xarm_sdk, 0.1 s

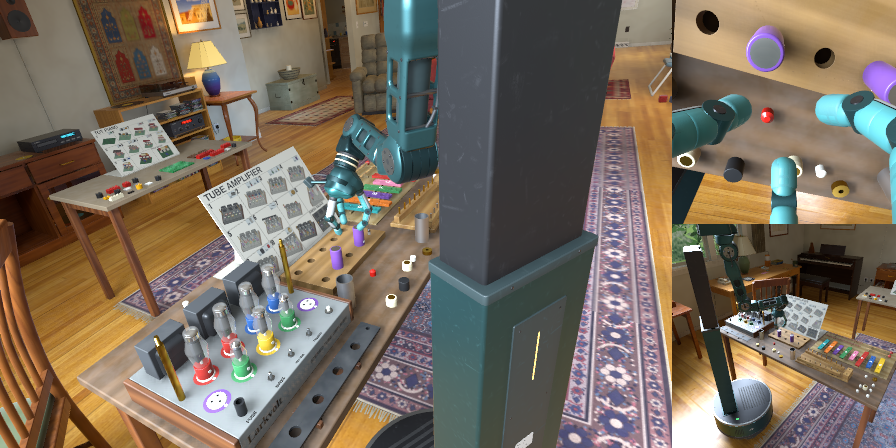R 377 9 144, 3 1 -100, 28 -96 0, 48, tips 0 -32 152, 28 16 152, -28 16 153. Base. Camera -458 447 627, 80 -39 -45, -49 -86 -12
arm.set_servo_cartesian([377.2, 9.3, 143.6, -180.0, -2.0, 16.5])
arm.set_gripper_position(274)
arm.move_thumb(0.0, -32.2, 152.1)
arm.move_index(27.7, 16.0, 152.5)
arm.move_middle(-27.9, 16.1, 152.7)
base.move(0.0, 0.0, 0.0)

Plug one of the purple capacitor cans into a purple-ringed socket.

arm.set_servo_cartesian([418.9, -29.5, 134.5, -179.9, -0.5, 9.3])
arm.set_gripper_position(276)
arm.move_thumb(0.0, -32.0, 152.2)
arm.move_index(27.7, 16.6, 152.6)
arm.move_middle(-28.4, 15.9, 152.8)
